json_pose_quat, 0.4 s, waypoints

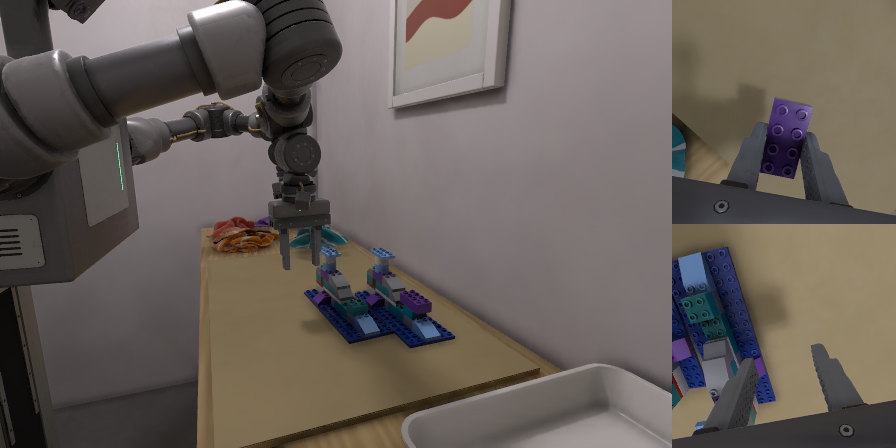R 468 -40 142, 1 0 -100, -99 -16 -1, 50. L 520 363 145, 13 -16 -98, -78 -62 -1, 31. Base. Camera 362 -729 361, 24 95 -20, 97 -25 -1
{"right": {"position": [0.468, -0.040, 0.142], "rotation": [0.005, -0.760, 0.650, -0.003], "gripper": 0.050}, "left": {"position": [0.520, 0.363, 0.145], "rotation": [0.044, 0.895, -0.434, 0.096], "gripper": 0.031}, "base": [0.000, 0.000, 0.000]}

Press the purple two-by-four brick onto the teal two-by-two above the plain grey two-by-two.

{"right": {"position": [0.378, -0.088, 0.159], "rotation": [0.001, -0.760, 0.650, 0.000]}, "left": {"position": [0.531, 0.266, 0.164], "rotation": [0.050, 0.867, -0.488, 0.091], "gripper": 0.000}}
